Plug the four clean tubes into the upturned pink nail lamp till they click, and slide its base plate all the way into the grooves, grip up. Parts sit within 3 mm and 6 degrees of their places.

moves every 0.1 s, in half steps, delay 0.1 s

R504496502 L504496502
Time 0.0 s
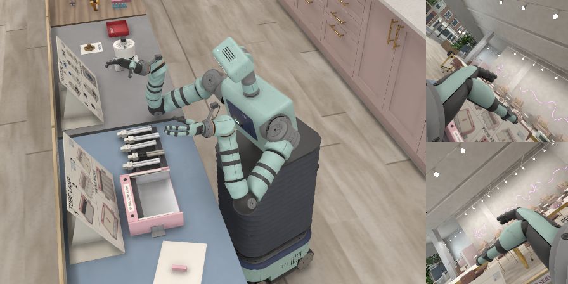C539 R402780702469485406413465534081t513490603i518589604m503590605e428864761 L457788626404488524520524595081t513510603i518411604m503411605e522861601

R504492502 L504492502e496506509
R506482502e509494484 L506482502e485512531
R507468503499500502500e515488474 L507470505499500502500e484506545
R507458503e522476477 L507460503e489496552
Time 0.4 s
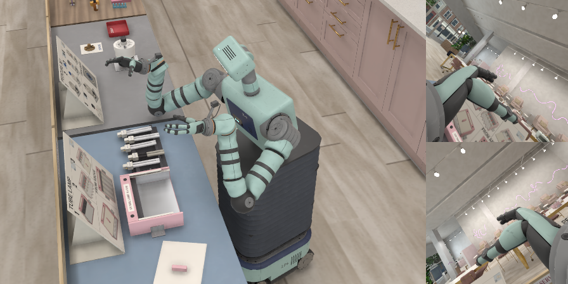C539 R402777702470485406413465534081t513490603i518589604m503590605e428863759 L457786626404488524521524595081t513510603i518411604m503411605e520861604

R507452503e524466479 L506450502e493484553
R506444502e522458479 L506444502e491472553
R504448502e522460483 L504450502e496472546
R502452501500500500500e522462488 L502452501e501470539
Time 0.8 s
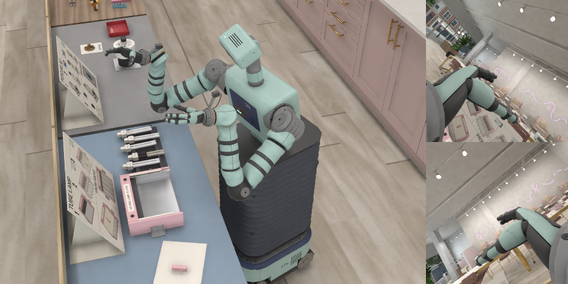C539 R403766703470484406413464534081t513490603i518589604m503590605e432855754 L458775627404487524521525595081t513510603i518411604m503411605e517857616

R501456498e523464492 L501456498e506468533
R501458498e520464493 L503458499e509468530
R502456501e520462493 L503458499e508468529
R504460502e520464493 L502460501e508468527
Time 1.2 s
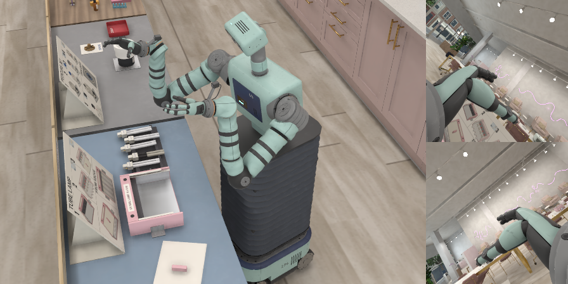C539 R403757703470484406413464534081t513490603i518589604m503590605e437846752 L458765627404487524521524595081t513510603i518411604m503411605e518850624

R502460501e520464493 L502460501e507468526
R501458498e518462492 L502456501e504464528
R503456499e518460492 L503456499e504464527
R503458499e518462492 L503460499e506464528
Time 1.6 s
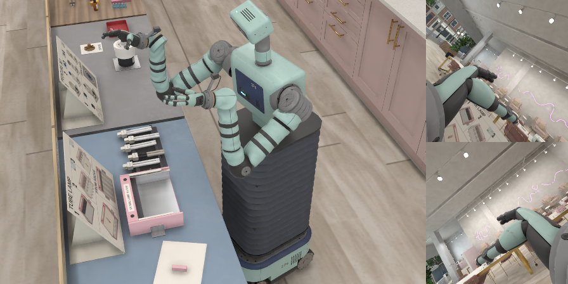C539 R403748703470484406413464534081t513490603i518589604m503590605e441837751 L458756627404487524520525595081t513510603i518411604m503411605e519841630

R502460501e517462494 L501460498e507464526
R502460501e517462494 L500460500e504464527
R500458500e515460489 L502458501e501462530
R501460498e515460489 L503458499e499462530
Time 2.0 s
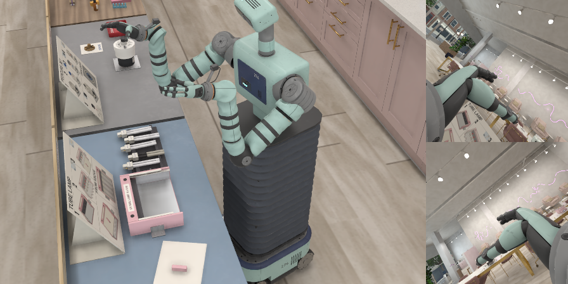C539 R402739703470484406413464534081t513490603i518589604m503590605e444829749 L457748627404487524520524595081t513510603i518411604m503411605e520833636

R501460498501500498500e516460487 L501460498e498462532
R501464498e518464488 L501466498e501466535
R501474498e521474491 L501476498e505472536
R503486499e517488490 L503486499e499484534
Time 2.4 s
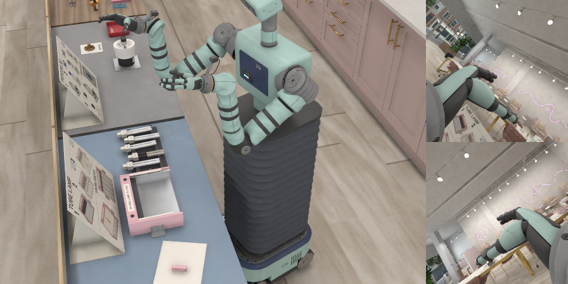C539 R402732702470484406413465534081t513490603i518589604m503590605e448820747 L457740626404487524521524595081t513510603i518411604m503411605e519825643

Re509496489 L503496499501500498500e495494524
hold
hold
hold
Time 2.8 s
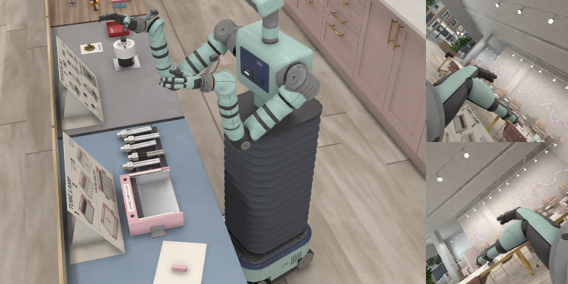C539 R402731702470484406413465534081t513490603i518589604m503590605e450819745 L457740626404488524521524595081t513510603i518411604m503411605e519823649

R504494501
B501502501
B502510504
B505521509
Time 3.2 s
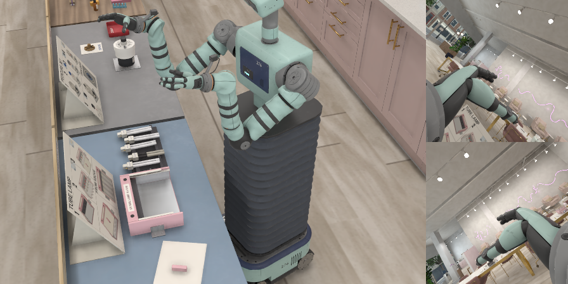C539 R401731702470484406413465534081t513490603i518589604m503590605e450819744 L457740626404488524521524595081t513510603i518411604m503411605e519823648

R510494487 B507533514
B509543518
B511551521
B513558524
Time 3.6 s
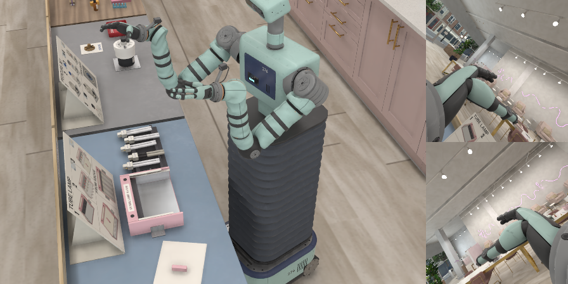C539 R409731680474484405411465530081t513490603i518589604m503590605e455819727 L468740606403488519516524596081t513510603i518411604m503411605e528823634

B513561526
B513562526
B513561526
B513558525
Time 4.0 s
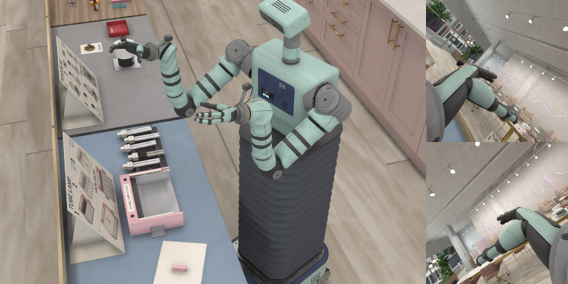C539 R423731643482484403409465523081t513490603i518589604m503590605e465819696 L488740574401488512509524597081t513510603i518411604m503411605e544823608

B511553522
B509545519
L499494509 B508535515
B506524510
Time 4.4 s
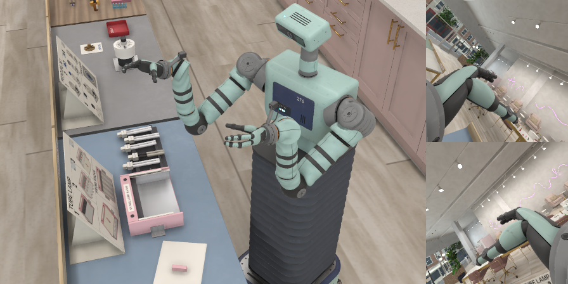C539 R439731613488485402408464517081t513490603i518589604m503590605e476819668 L507740549401487505502523597081t513510603i518411604m503411605e561823586

B503512505
hold
hold
hold
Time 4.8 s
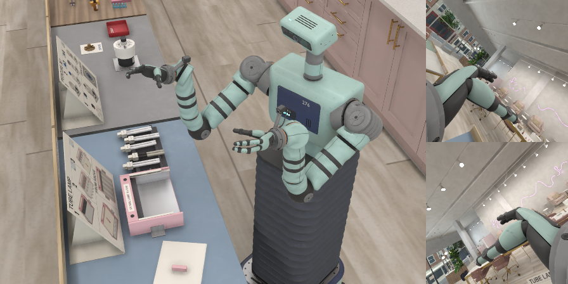C539 R441731608489484402408465516081t513490603i518589604m503590605e479819660 L510740545401488504501524597081t513510603i518411604m503411605e566823580

hold
hold
hold
hold
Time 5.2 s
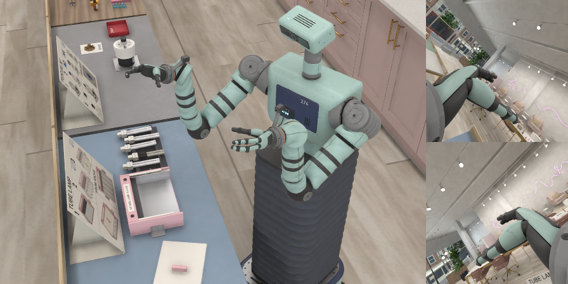C539 R441731608490484402408465515081t513490603i518589604m503590605e479819660 L510740545401488504501524597081t513510603i518411604m503411605e566823580

hold
hold
E491510
E468535
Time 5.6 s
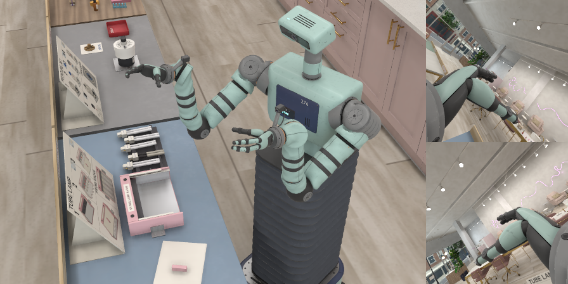C539 R440731609489484402408465515081t513490603i518589604m503590605e479819660 L510740546401488504501524597081t513510603i518411604m503411605e566823580

E440567
E419591
E415596
E430579
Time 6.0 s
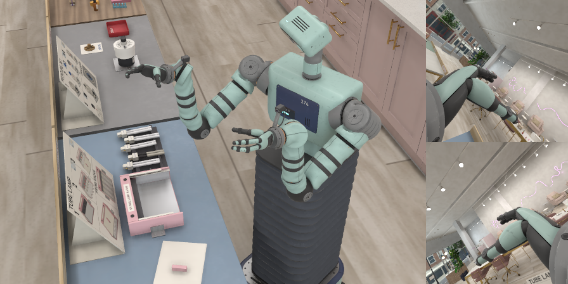C539 R440731609489484402408465515081t513490603i518589604m503590605e479819660 L510740545401488504501524597081t513510603i518411604m503411605e566823580

E457548
hold
hold
hold
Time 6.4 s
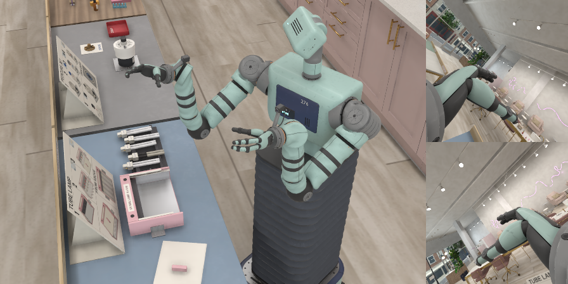C539 R440731609489484402408465515081t513490603i518589604m503590605e479819660 L510740546401488504501524597081t513510603i518411604m503411605e566823580

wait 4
Ri499500500m500492500
Ri497500500m500471494
Ri496500500m501454476
Ri496500500m502458464
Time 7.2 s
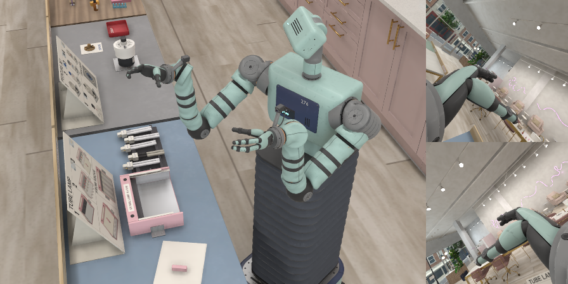C539 R440731609489484402408465515081t513490603i517589604m503578605e479819660 L510740545401488504501524597081t513510603i518411604m503411605e566823580

Rm503477467
hold
Rm500498493
Rm500499495
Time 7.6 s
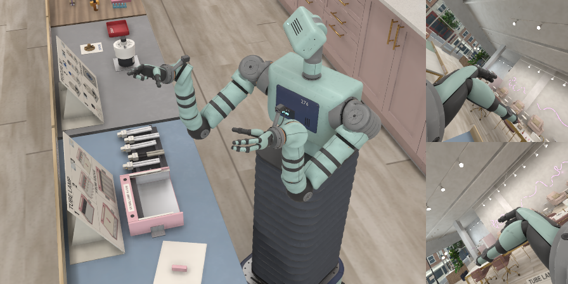C539 R440731609489484402408465515060t513489603i513588604m505537567e479819660 L510740545401488504501524597081t513510603i518411604m503411605e566823580

hold
R506496499500500502500
R508494497499498508500
R513492496500496516500e501506504
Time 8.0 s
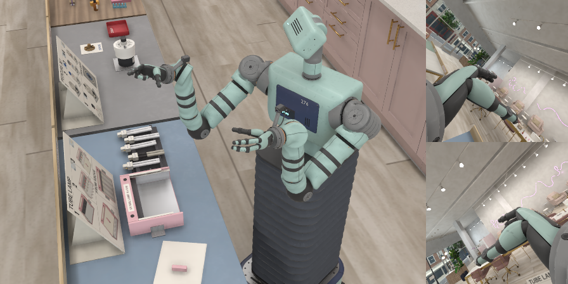C539 R441731608490484402408464515060t513489603i513588604m505536562e479819660 L510740545401488504501524597081t513510603i518411604m503411605e566823580

R517490494499494522500e506508503
R523486493496494528500e505510507
R527484496493494533500e505514511
R528484500489496539500e506516513 L504498501
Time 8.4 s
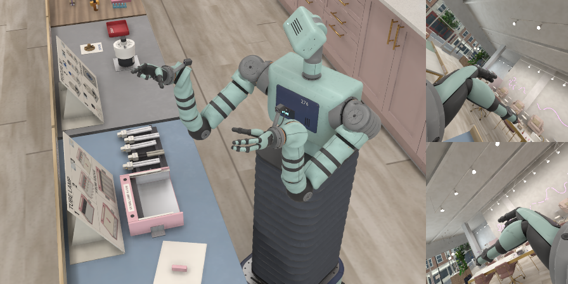C539 R444729607496482402414450513060t513489603i513588604m505536562e480820661 L510739545401488504501524597081t513510603i518411604m503411605e566823580

R527482508484500542500e508518515
R524482515480506544500e508520515
R521484527474512543500e508522517
R513486538466520542500e509522519
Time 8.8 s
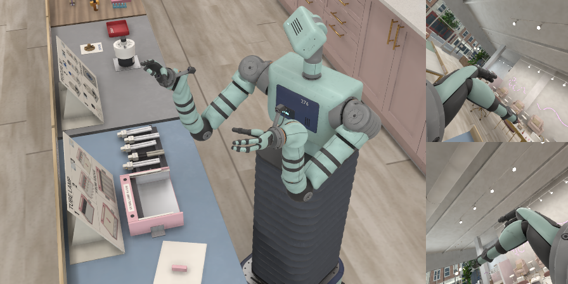C539 R449726608502471404433428520060t513489603i513588604m505536562e482824664 L510740545401488504501524597081t513510603i518411604m503411605e566823580

R503490551461528535500e511522522
R491498565456538526500
R477508578451546516500e513524524
R462522588449554503500e513522524
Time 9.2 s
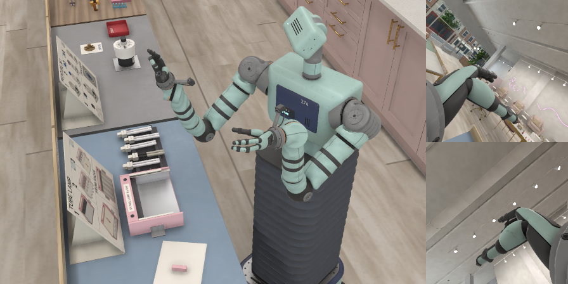C539 R449724620493446416461424552060t513489603i513588604m505536562e484829669 L510740545401488504501524597081t513510603i518411604m503411605e566823580

R445540595449560487500e513522524
R434560600453564471500e515522524
R428582601458566456500e515520522
R424604599464564441500e517520521
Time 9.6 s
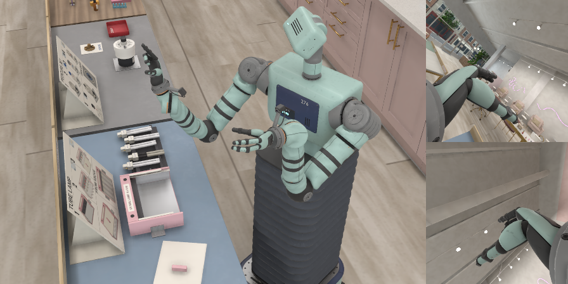C539 R436732641458424451488451586060t513489603i513588604m505536562e487834675 L510740545401488504501524597081t513510603i518411604m503411605e566823580

R427626591469560429500e518518519
R433646580475554420500e518516519
R444660569480544412500e516516516
R458668557482534409500e516516514
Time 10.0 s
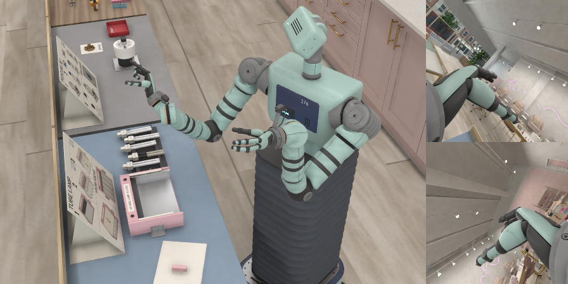C539 R418761663413451496511472595060t513489603i513588604m505536562e491839680 L510740545401488504501524597081t513510603i518411604m503411605e566823580

R474668541486526407500e514512514
R492662527488518410500e515510512
R506654517489510416500e515510512
R515638508490502424500e513510510
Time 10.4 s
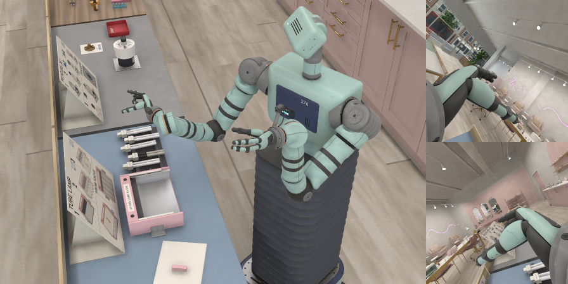C539 R411805673405525518511473596060t513489603i513588604m505536562e496843686 L510740545401488504501524597081t513510603i518411604m503411605e566823580

R522620501491498432500e511508510
R527600496490496440500e509506507
R527580492490494452500e507504505
R523560493493494463500e505502505
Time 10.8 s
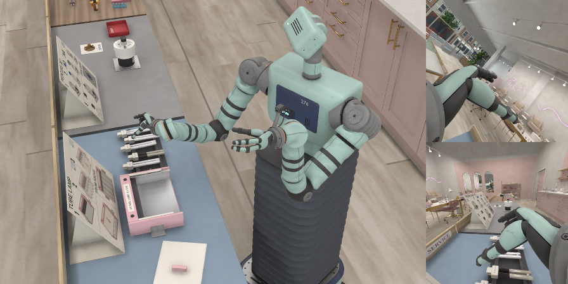C539 R416830673424564514498476597060t513489603i513588604m505536562e497844688 L510740545401488504501524597081t513510603i518411604m503411605e566823580

R517540494494496473500e504502503
R512520498496498485500
R506506499499498494500
hold
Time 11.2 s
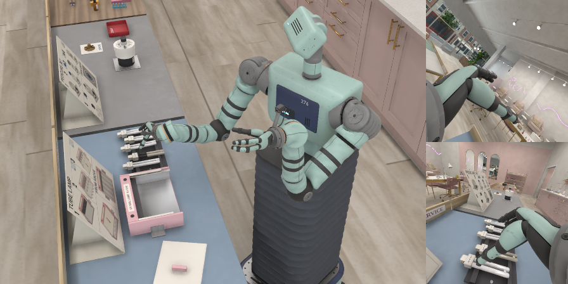C539 R420841672439578509491482598060t513489603i513588604m505536562e499845689 L510740545401488504501524597081t513510603i518411604m503411605e566823580

hold
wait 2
R504496501
R506494501
R506492501
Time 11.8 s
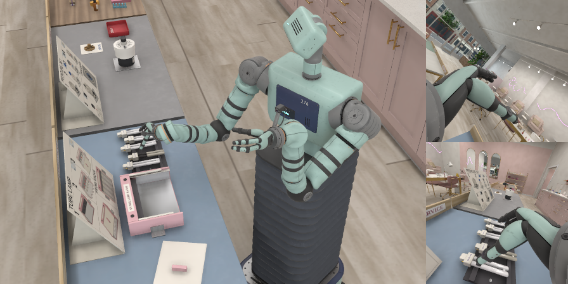C539 R420841672439579508490482598060t513489603i513588604m505536562e499845689 L510740545401488504501524597081t513510603i518411604m503411605e566823580

hold
hold
R498514502t500501500i500499500
R494534501t500506501i500493501e505504507
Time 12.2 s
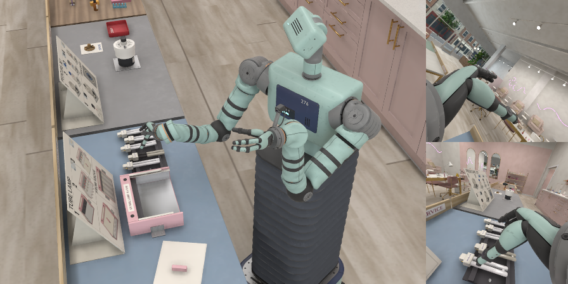C539 R420841672439579508490482598060t513489603i513588604m505536562e499845688 L510740545401488504501524597081t513510603i518411604m503411605e566823580

R492550501500502500500t500512501i500488501
R490562501t500515501i500490500
R488566502t500513500
R488564502t500512500i500494499
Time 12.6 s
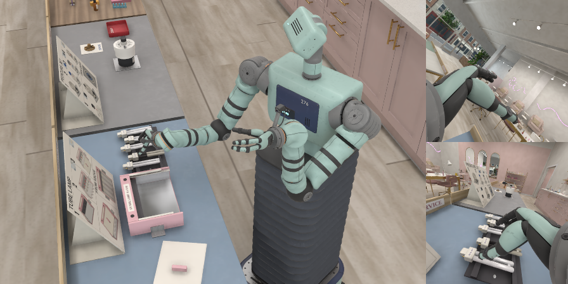C539 R418852672439579509491481598042t513500605i513575606m505536562e499845692 L510740545401488504501524597081t513510603i518411604m503411605e566823580

R492550501t500506500i500492500
R494536501t500505500i500497500
R498518500t500499500
Rt501514498i501487498m500500499
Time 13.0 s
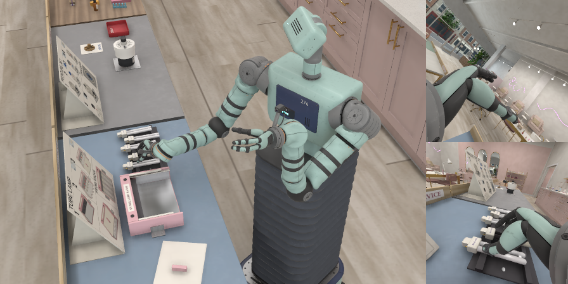C539 R415864672439579509491481598029t513511605i513568606m505536562e498845695 L510740546401488504501524597081t513510603i518411604m503411605e566823580

Rt500501500i500498500m500500501
Rt501515498i501486498m500500499
Rt499496500i499505500m500500501
hold
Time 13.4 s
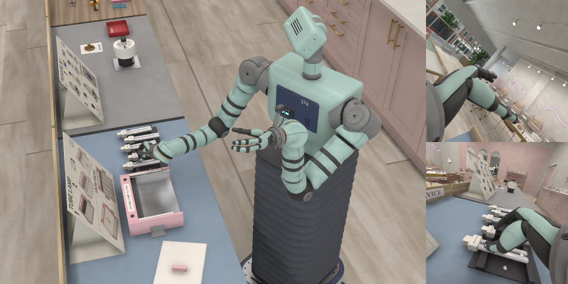C539 R415865672439579509491482598018t513518604i513561605m505536562e498845695 L510740545401488504501524597081t513510603i518411604m503411605e566823580

Rt499492501
hold
R502498500
R490508497500502500500
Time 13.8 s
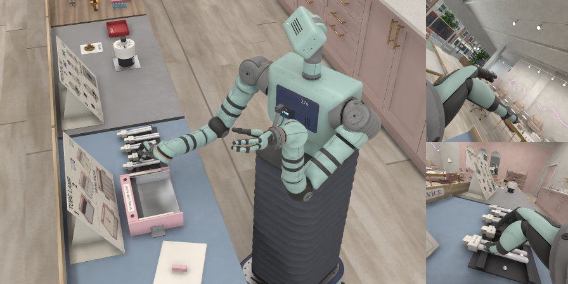C539 R415865672439579509491482598025t512513604i512566605m505536563e498845695 L510740545401488504501524597081t513510603i518411604m503411605e566823580

R478520495
R475526495500502502500
R476528495
R482526496
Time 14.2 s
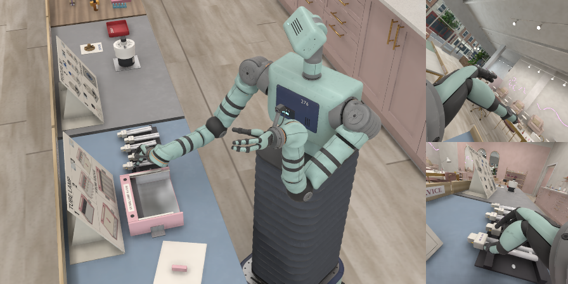C539 R411870671439579510492482598026t512513605i512566605m505536563e495843692 L510740545401488504501524597081t513510603i518411604m503411605e566823580

R490520497
R498508498498500500500
R502500500
hold
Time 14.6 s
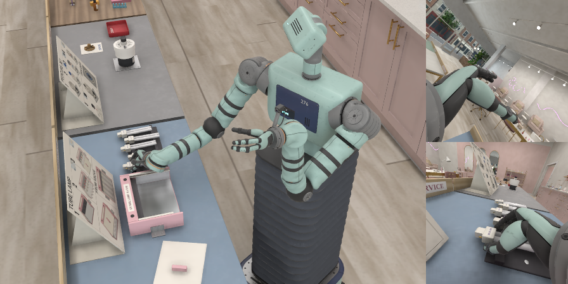C539 R408875671439579510493482598026t512513605i512566605m505536563e493842690 L510740545401488504501524597081t513510603i518411604m503411605e566823580

hold
Rt500504500i500497500
Rt500506500i500495500
Rt500506500
Rt500505500i500496500
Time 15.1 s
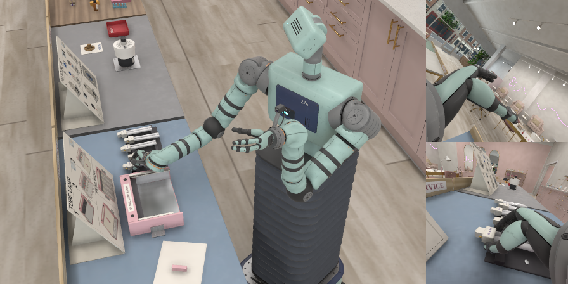C539 R408875671439579510493482598022t512516605i512563605m505536563e493842690 L510740545401488504501524597081t513510603i518411604m503411605e566823580

Rt500505500i500496500
Rt501503499m500500499
Rt501509498i501491498m500500498
Rt501515496i502485496m500500497
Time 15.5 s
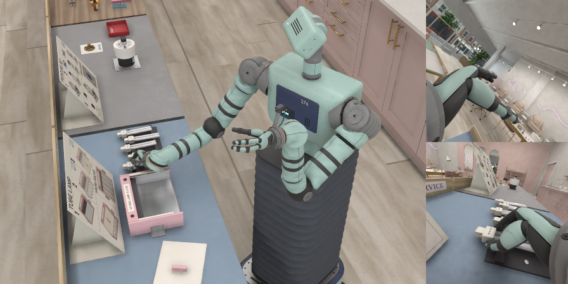C539 R408875671439579510493482598017t513519605i512561605m505536563e493842690 L510740545401488504501524597081t513510603i518411604m503411605e566823580

R502492500t501515496i502485496m500500497
R502478500t501517495i502484496m500500497
R502462498t501516496m500500497e491494505
R504438499
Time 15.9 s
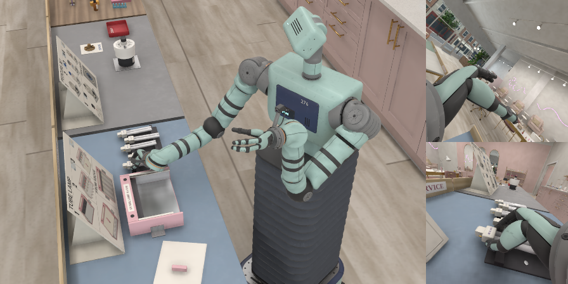C539 R407873671439579510493482598015t513520604i513560605m505536559e493842690 L510740545401488504501524597081t513510603i518411604m503411605e566823580

R507422495m500500497
R520424474500498498500
R535436448501496496500
R548460430499496496500m500500498
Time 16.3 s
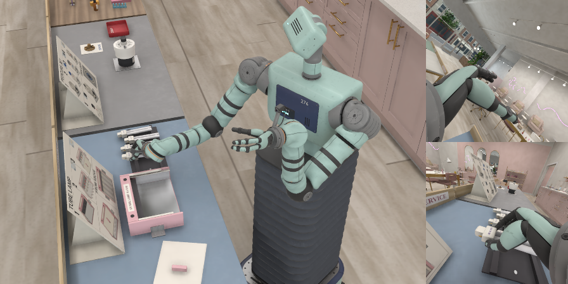C539 R409859668440579509492483598015t513520604i512560605m506536556e492841690 L510740546401488504501524597081t513510603i518411604m503411605e566823580

R555484421499496496500
R558494417499494494500e526502441
R558498417497494494500m500501499
R554504418497494494500
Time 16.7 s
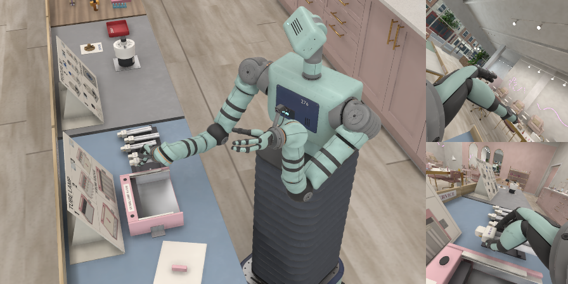C539 R420854651443582506487484598015t513520604i512560605m506536554e498842678 L510740545401488504501524597081t513510603i518411604m503411605e566823580

R548514426499494494500
R531532450
R513550476498498498500
R501552492e482498514
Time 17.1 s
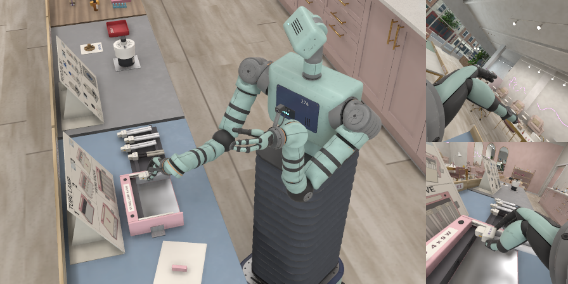C539 R430859636446584503483486597016t513520604i512560605m505537553e503842668 L510740545401488504501524597081t513510603i518411604m503411605e566823580

R498542500e480496513
R500522502
hold
hold
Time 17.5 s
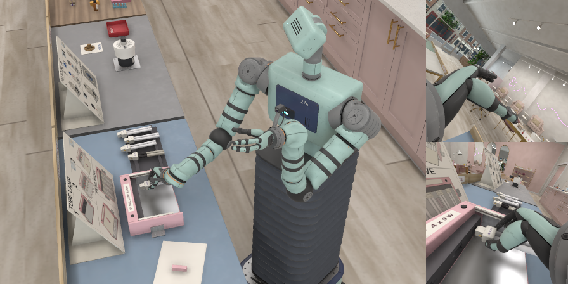C539 R430868634446584502483486598016t513520604i512560605m505537553e500841671 L510740545401488504501524597081t513510603i518411604m503411605e566823580

R502496500
hold
hold
hold
R499506506499502506500
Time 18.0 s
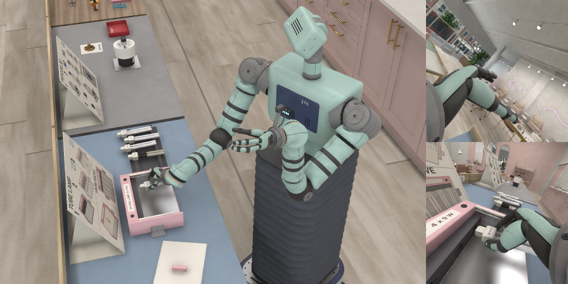C539 R430868634446584502482487598016t513520604i512560605m505537553e500841671 L510740545401488504501524597081t513510603i518411604m503411605e566823580

R497514510501502510500
R493514509501502510500
R489510507499502508500
R488504502
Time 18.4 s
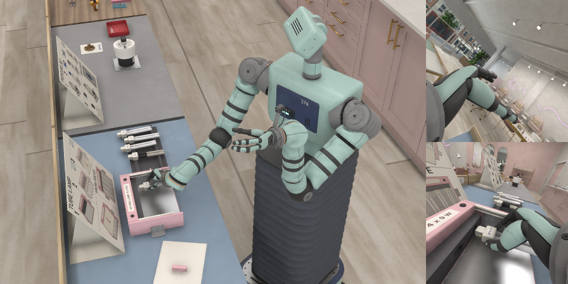C539 R428871636442581503484485598016t513520604i512560605m505537553e499841672 L510740545401488504501524597081t513510603i518411604m503411605e566823580

R488498498
hold
R500496500
R502496500
